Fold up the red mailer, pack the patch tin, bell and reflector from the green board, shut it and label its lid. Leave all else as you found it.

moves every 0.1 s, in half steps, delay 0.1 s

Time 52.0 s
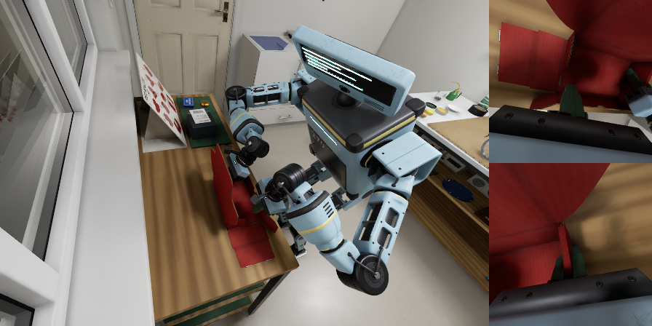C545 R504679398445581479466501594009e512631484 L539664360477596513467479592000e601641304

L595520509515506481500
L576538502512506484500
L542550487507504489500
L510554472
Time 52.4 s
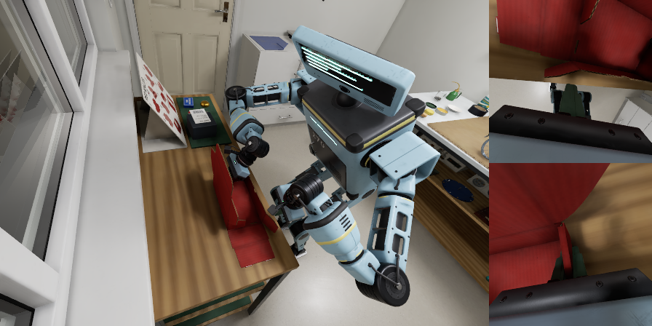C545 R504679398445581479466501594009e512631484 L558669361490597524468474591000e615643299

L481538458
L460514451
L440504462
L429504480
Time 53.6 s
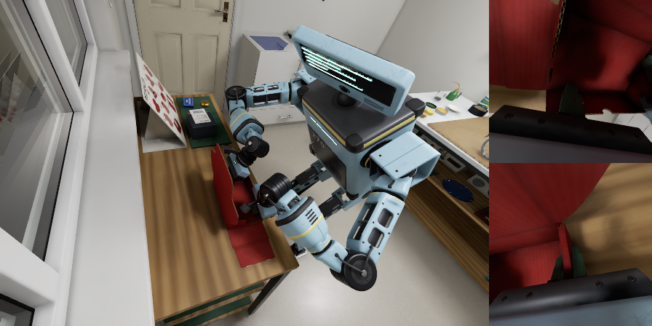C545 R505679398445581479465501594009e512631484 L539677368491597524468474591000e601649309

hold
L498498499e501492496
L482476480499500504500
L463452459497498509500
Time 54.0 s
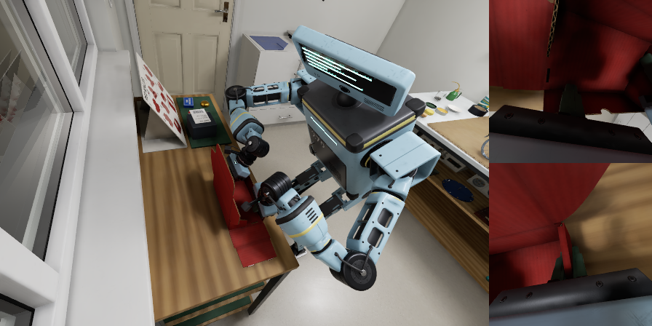C545 R505679398445581479465501594009e512631484 L539676369490596524468474591000e600649309

L454442445494494516500
L460444437494494521500
L483462424502498512500
L506486415513502500500
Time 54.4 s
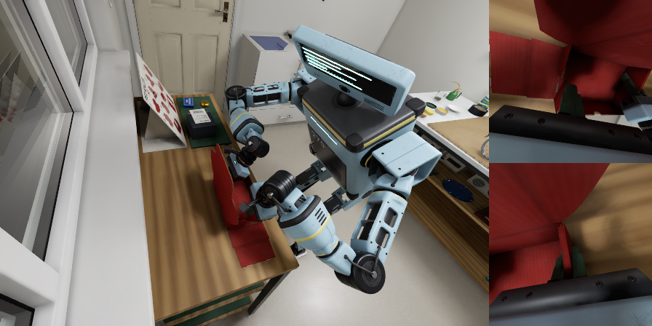C545 R504679398445581479466501594009e512631484 L530664356478595520468473591000e600642305

L517498409519504494500
L518500415521504494500
L512500448513502496500
hold
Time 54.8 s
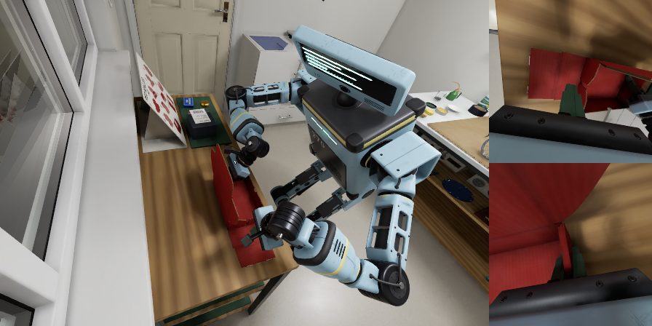C545 R504679398445581479466501594009e512631484 L534663337482592534469462587000e612640299

hold
L498500501
R495518504498500507500 L500504492
R495518504489500505500 L501518462504500499500
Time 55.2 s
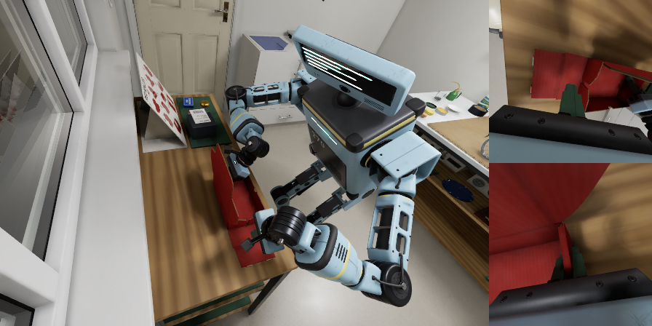C545 R504679398445581479466501594009e512631484 L534664336482592534469462587000e613639298

R495518504482500503500 L502532429507502496500
R495518504487500504500 L503538413507502496500
L502542418506502498500
L502554443504502499500
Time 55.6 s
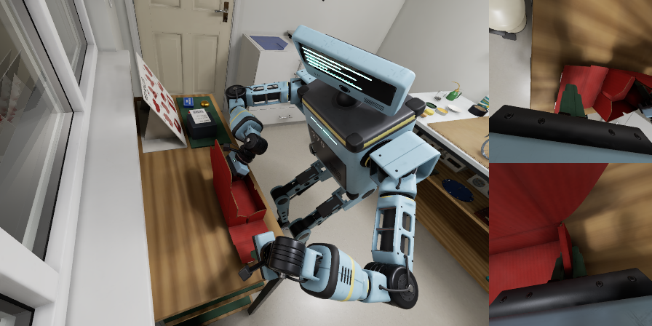C545 R504679399447580472466510594009e513632488 L535670321484591538469459586000e617640297

L499562477e507512502
L490546509
L488522529500500500510
R495518504503500510500 L491504526
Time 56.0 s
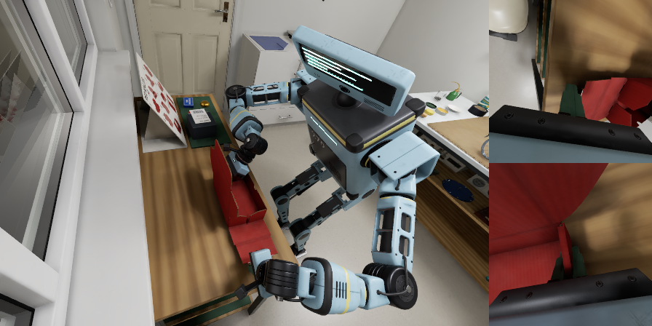C545 R504679398447580472466510594009e513632488 L534681318485590540470457585000e618642297

R495518504510500512500 L497494509500500500523
R498518499510500512500 L499490511502500499500
R497518497505500511500 L500490515502500499515
R498518499500500508500 L501486516500500500500
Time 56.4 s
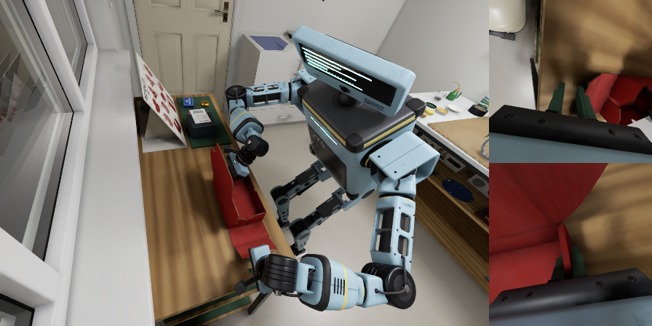C545 R504679399445581479466501594009e512632485 L534679320485590540470457585029e618642298

R498518499500500508500 L502484520
L500482527497498503500
L496482537494496508510
L494478537493492517500
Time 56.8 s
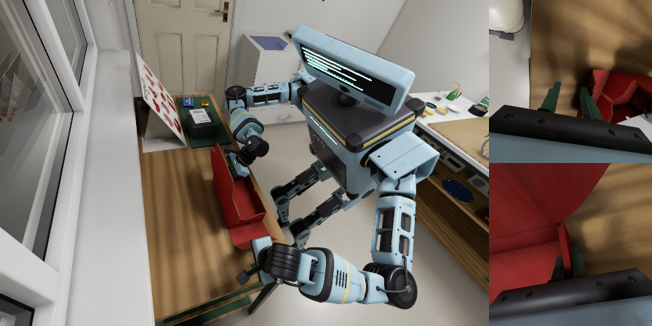C545 R504679399445581479465501594009e512631485 L534675325481591538469458586046e619642297

L494468535492488523510
L491466534493488527500
L486468536496488528509
L483476541500488527500
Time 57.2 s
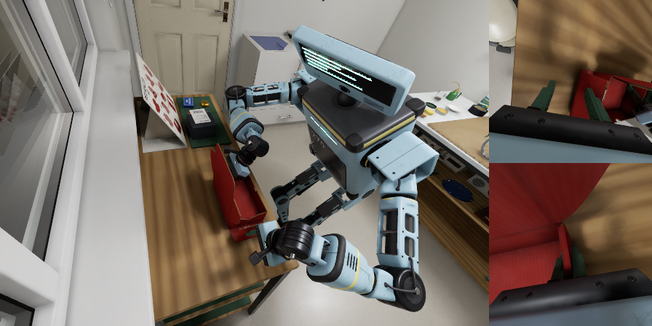C545 R504679399445581478464501593009e512631485 L532668332463588531469457585063e623642296

L482486545504488526504
L480496546503490524500
L478504544502490522500
L477512542501490518500
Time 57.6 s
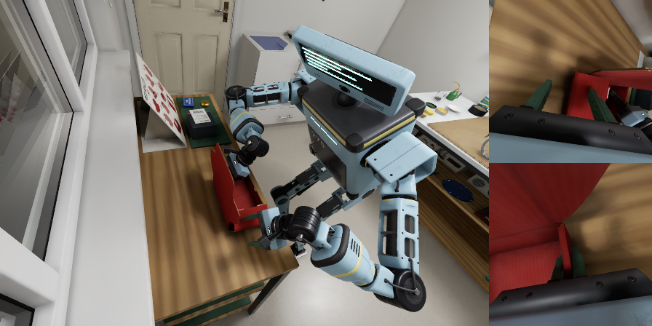C545 R504679399445581479465501594009e512631485 L528665341444578528471450582069e627645297

L479516540498492515489
L481512535498492515500
L481506527500492515477
L483502520502492512500
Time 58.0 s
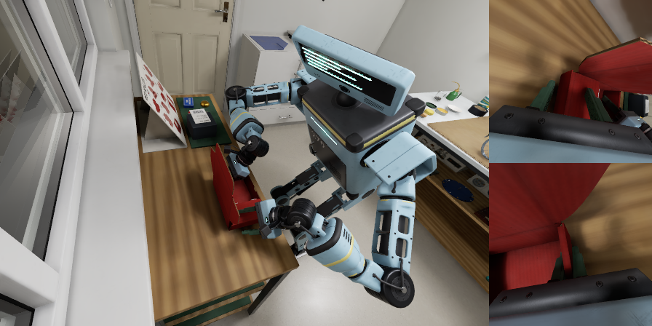C545 R504679399445581479465500594009e512631485 L524666351431568523472445579044e625653302

L486498515501494510500e494510508
L492500507500496506500
L496502501496498501497
L498508501486500494500
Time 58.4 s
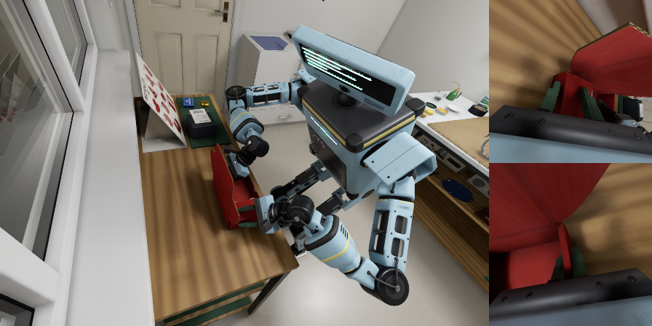C545 R504679399445581479465501594009e512632485 L522666353427565521473444578036e625654303

L498512501474500489500
L498514501467500487500
L498516499465500488500
L498518501467500487500
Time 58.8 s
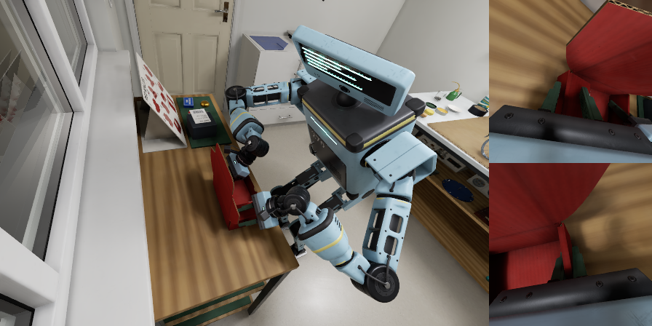C545 R504679399445581479465501594009e512632485 L522668353432573507469463588037e618654304

L498518501467500487497
L498524501466500485500
L498530499469498486500
L499540498474498489500
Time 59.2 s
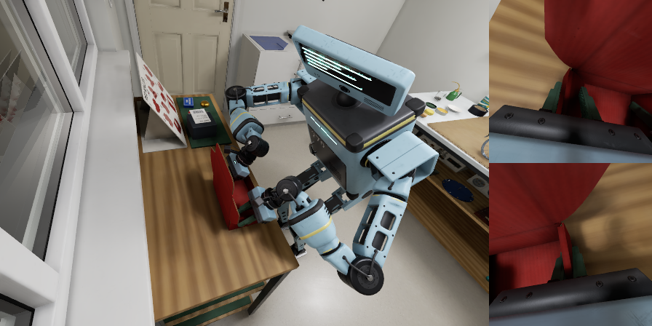C545 R504679399445581479465501594009e512632485 L522671354438578488467488594034e608653308

L499544498483500493493
L500526494493500496500
L501508489498500499491
L502502487
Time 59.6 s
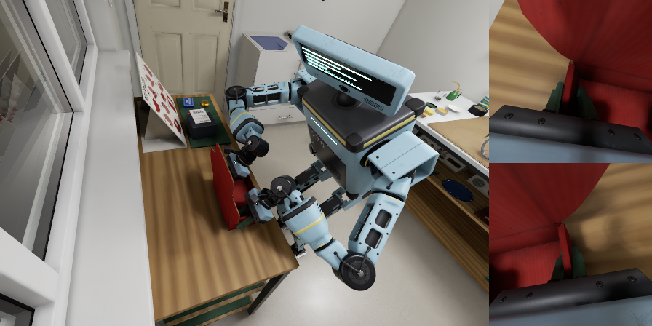C545 R504679399445581479465501594009e512632485 L522677354441578481467499594023e605655310

L502500485498500499490
L502498485e502488491
L500498487498500499492
L501494489498498499493
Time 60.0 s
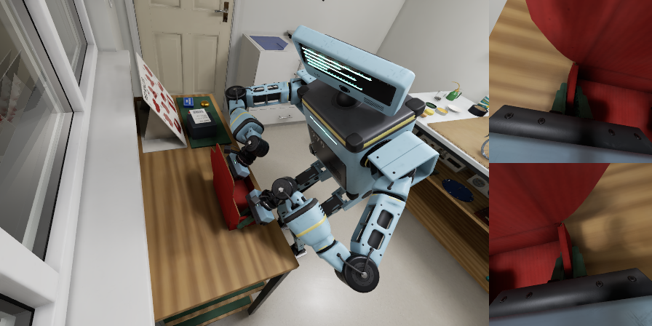C545 R504679399445581479465501594009e512632485 L523676352441579480467499594011e606654309

L499494496498500499495
L499494496500500500495
L499494496
hold
hold
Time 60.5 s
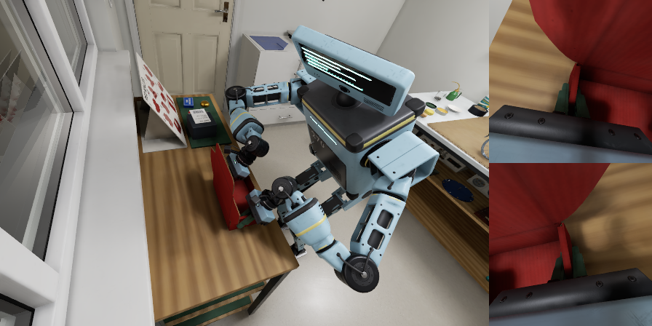C545 R504679398445581478465502594009e512632485 L523676352442579479466500594009e606653309

hold
L499514496502500499508
L500530494
L500534494500500500508
L500538494
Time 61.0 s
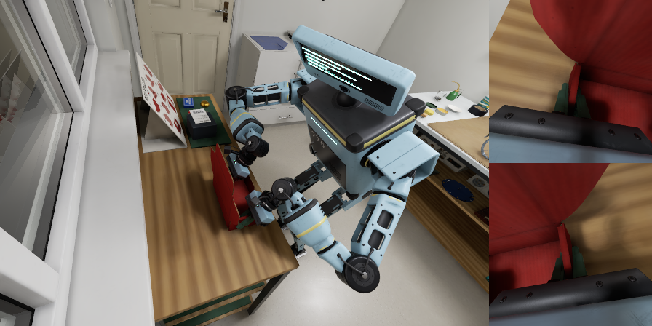C545 R504679398445581479465501594009e512632484 L523677352441578480466499594009e607654309

L500540494499500498508
L500544492
L500544492
hold
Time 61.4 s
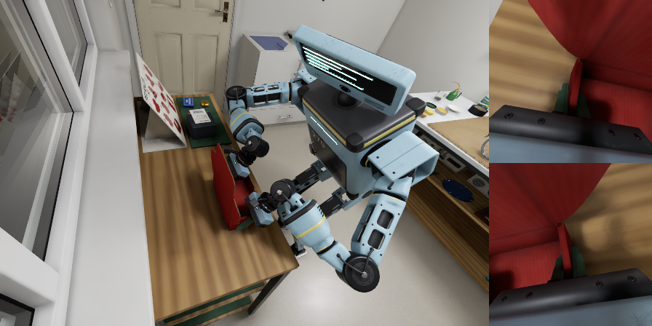C545 R504679398445581479465501594009e512632484 L523680352443580480466499594010e607655310

hold
hold
R495514504500502508510 L497528490495500506510
R495510504500502508521 L497518490495500506520
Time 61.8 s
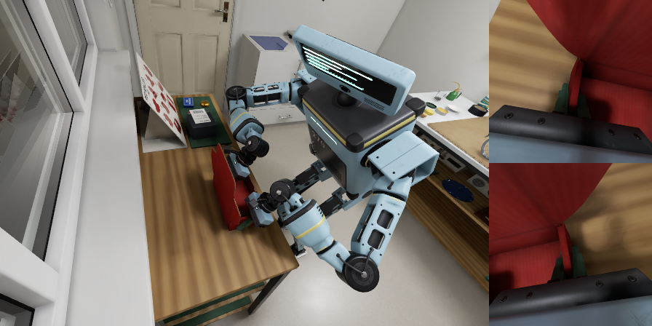C545 R504679398445581479465501594009e512632484 L523680352444580481466499594010e607655310

R495506504 L498508492
R499500502 L498494494498500507500
R512476507502500499500e496480501 L510468499502502499500e497482489
R526446511503500491500e492466500 L521440508504502493500e486470488
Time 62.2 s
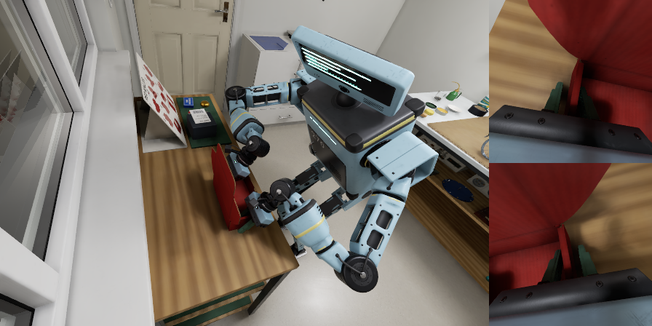C545 R504677399444580480466500594030e512631484 L524679351445581480466500594030e606655310

R531430514504502486500e493462498 L529426512503506491500e479468492
R532432516506504484514 L526432511503512489500e481468491
R527446519506512479500 L520452502499522490500
R521458521507522473527e496468493 L511468497496532495500
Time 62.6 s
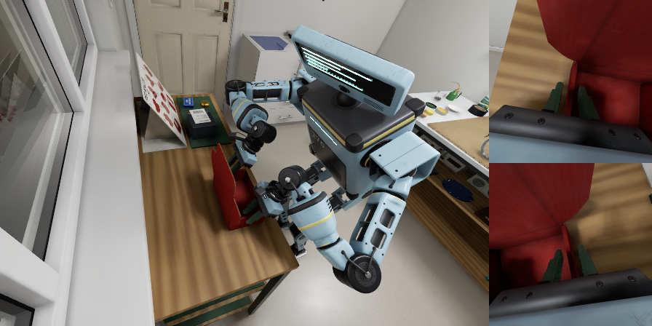C545 R511663402452586484468501595037e511624484 L529664353450585485473501596030e603648307

R515470523505526474500e495452497 L507480494496536499500
R510476526505528475510e494448508 L506484492494536500500
R503482537504530478500e496458522 L506486492492536500500
R493484548502532479505e498462536 L504488493494536500500
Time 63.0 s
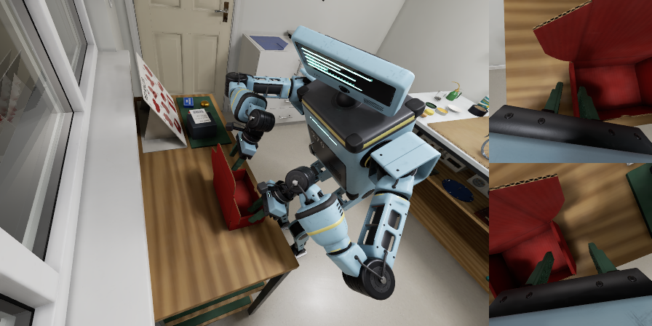C545 R514656408468595495488501599067e510615484 L531660351448585495500506600030e606643302

R480488565501532483500e501476552 L504490493494536500500
R467492579503534489500e504490568 L505490490494536500500
R459494587502532493500 L505490490494534502500
R453498593501532496500 L503492491494534502500
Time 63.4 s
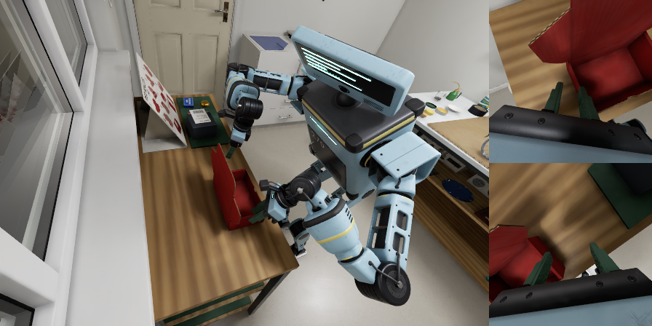C545 R507653426479598504516500599072e510609500 L532657349447585506530512595030e614638297

R453502595499530498500 L504492493494536500500
R452500596500530500500 L505488490494536500500
R451500594502528501500e526496580 L505488490494536502500
R451502594502528501500e530494570 L505490490494536502500
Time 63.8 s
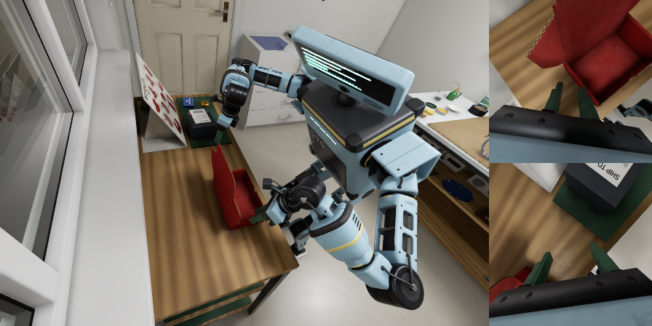C545 R496653447481598508538500592072e515610519 L533655347450585516555517582030e618635295

R451500594500530500500e531498568 L505490490494536502500
R451500594500530500500e531498562 L503488489494536502500e508488493
R451502594502528499500 L503488489496536499500
R449498595501528502500 L500484485498536501500
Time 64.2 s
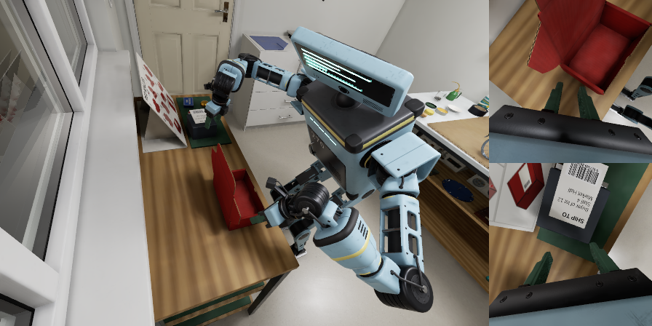C545 R485653468483598512558500581072e522609533 L534652345455586526575521563030e620632293

R452502596500530500500 L498488486500536500500
R451500594500530500500 L495484483502536499500
R451500594502530501500 L487480479508534498500
R451500594502530501500e520496523 L478476475516530497500
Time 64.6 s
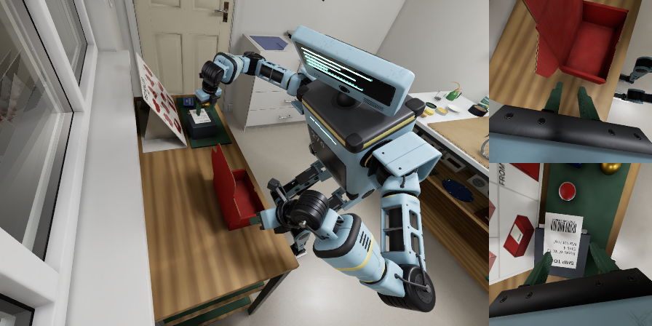C545 R474653489487598516575500566072e528610541 L533648341464585539589519541030e618631294

R453500593500528500500e516490520 L467472472525520494500
R451500594500528500500 L457470469531510493500
R453500593501528502500 L453470468533506490500
R452500592501530502500 L453470470533504490500
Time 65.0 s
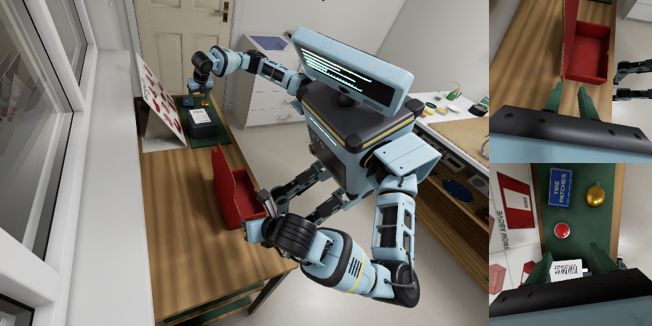C545 R464653507490598518587500550072e531609544 L525643335473577558594508534030e612631296

R451500594502530499500 L472482483521502494500
R452500592502528499500
R453500593501528502500 L499500498
R455500587501528502500e479492473
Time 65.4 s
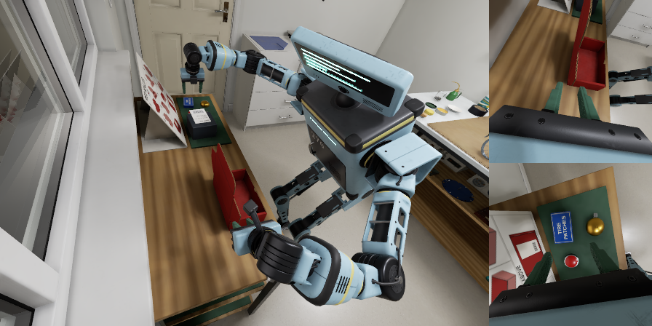C545 R452653531495598520596499526072e528610542 L520639332477570567594499533030e604630299

R470500553
R488498514502504501500
R499500498
hold
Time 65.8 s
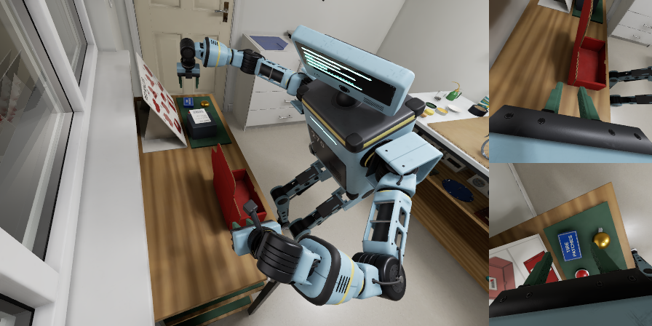C545 R448653537496598521598500519072e526608539 L520640331477570567594499533030e604630299

R498508501
R493546498
R489582493500498500500
R492586494
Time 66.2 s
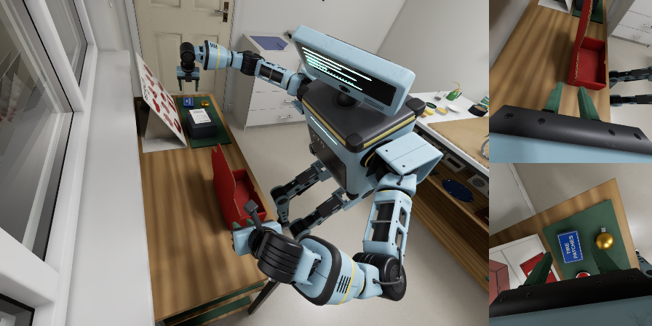C545 R447660537496598521598500519072e526610538 L520639331477570567594500533030e604630299

R495572497500498500500
R498560499
R499552498
R500530500
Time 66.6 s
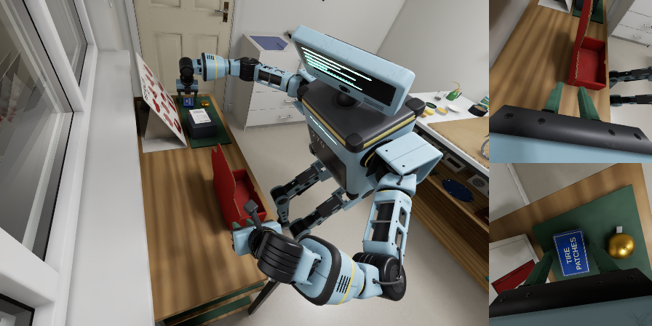C545 R446676536496598521598499521072e525617536 L520639332477570567594500533030e604630299

hold
hold
R500502500500500500474
hold
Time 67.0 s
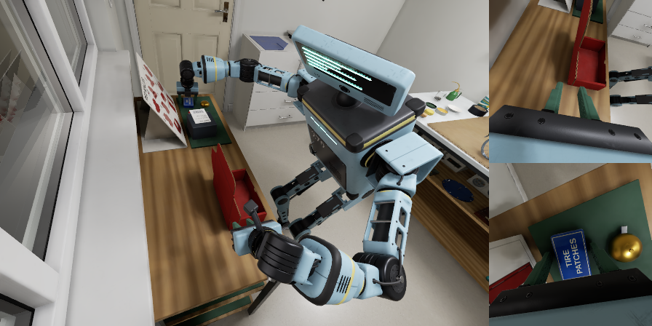C545 R446678536496598521598500520071e525618536 L520639331477570567594500533030e604630299

hold
hold
hold
R502502501500500500492
hold
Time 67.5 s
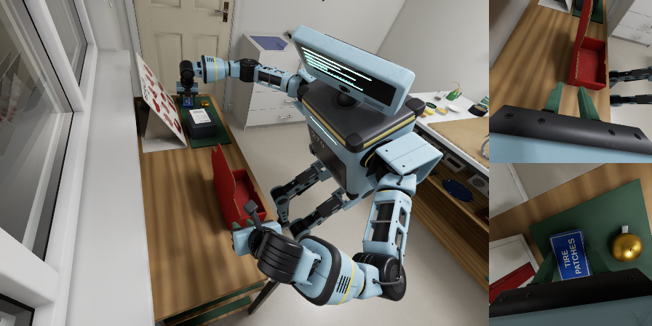C545 R446678536495598520598500521054e525618536 L520639331477570567594500533030e604630299

hold
hold
R500456500e497476503
R500412500
R501392498500498500500
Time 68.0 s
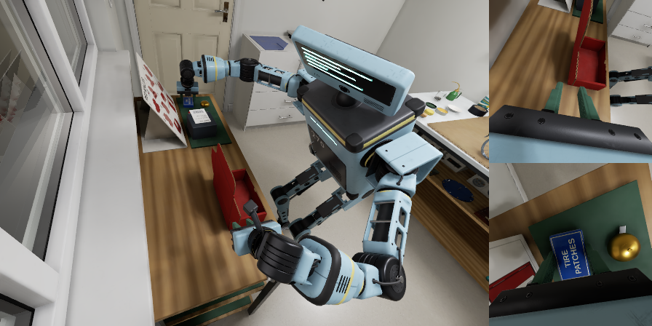C545 R446675536496598521598500521054e525616537 L520640332477570567594499533030e604630299

R507402488499496498500
R519430459499488498500
R536460431500478500500
R546484415500474500500
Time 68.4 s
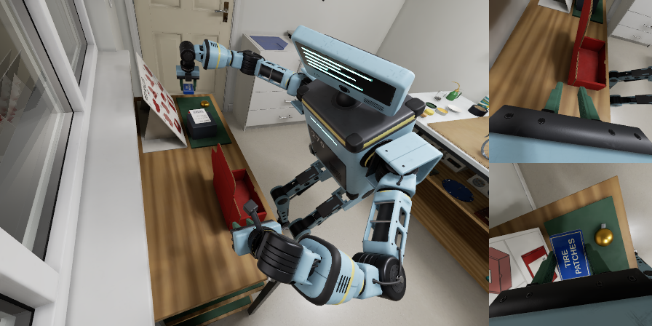C545 R448654532495598520597500525054e526609539 L520639332477570567594500533030e604630299

R550496408499472498500e518496520
R550504408499472498500
R550502408498472499500
R550502408498472499500
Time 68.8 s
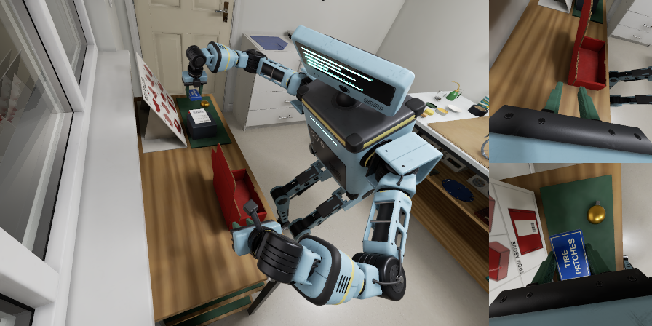C545 R459652513490598519589500545054e530609543 L520639332477570567594500533030e604630299

R549502406499472498500
R548504404499472498500
R549504406500472500500e484496480
R550502408500470500500
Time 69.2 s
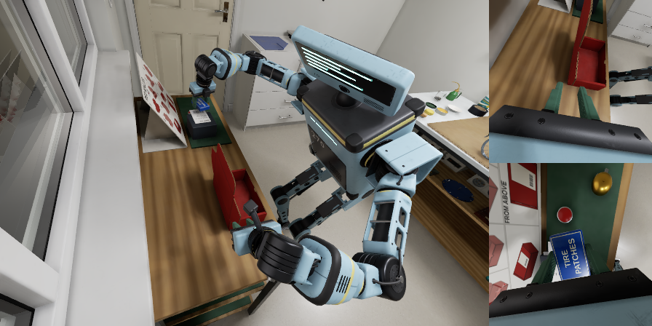C545 R472653490486598516576500565054e527609540 L520639332477570567594500533030e604630299

R550500408498470499500
R550502408498472499500
R549502406499472498500
R549500406500472500500e467498447
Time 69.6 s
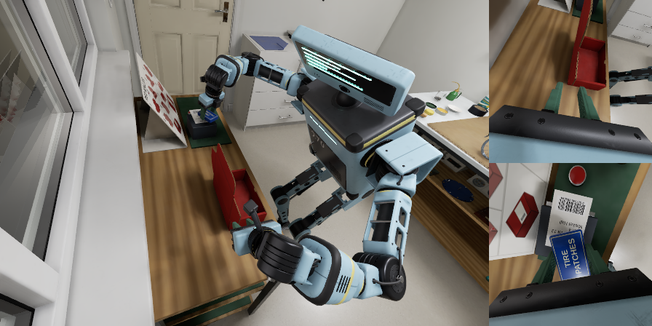C545 R483653469483598512559500580054e521610532 L520639332477570567594500533030e604630299

R550500408500472500500e469492447 Le504500499
R550500408500472500500
R550500408499472498500
R550502408499472498500
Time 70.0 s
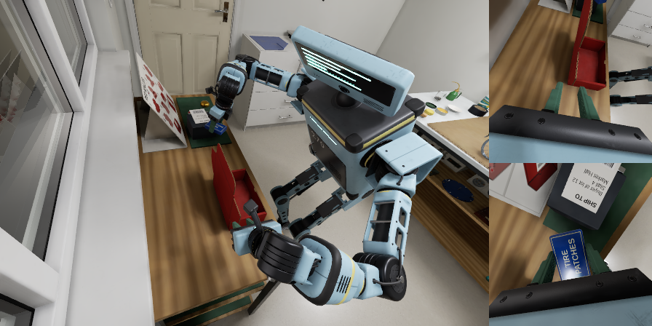C545 R493653451481598509543500590054e516609522 L520639332477570567594500533030e604630299

R550500408498472501500e476500428
R550500408498470501500e480494420
R548500408500470500500e484496417
R547502405500472500500e488498410
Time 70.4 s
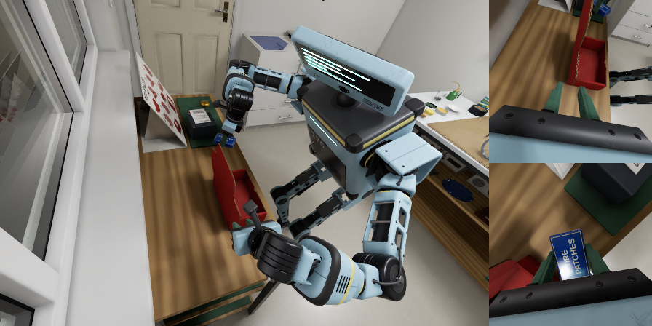C545 R504653431479598505522500598054e511609505 L520639332477570567594499533030e604630299

R544504403499474498500e493500412
R540504402499474498500e498500411
R535506402498474501500e504502409
R533508400498474501500e511502405
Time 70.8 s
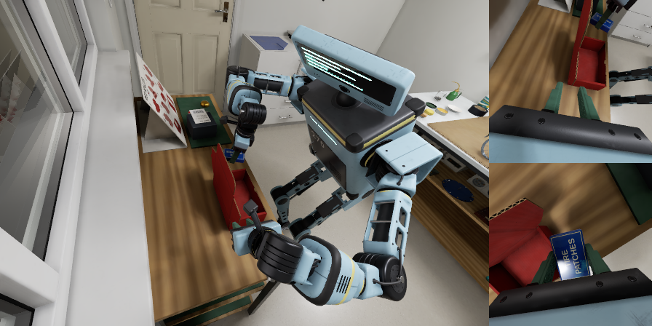C545 R514654410480598501501499600054e509609485 L520639332477570567594500533030e604630299

R528508400498476501500e515502412
R524510399498476501500e522502408
R522512399500476500500e527502415
R520514400500478500500e533504415
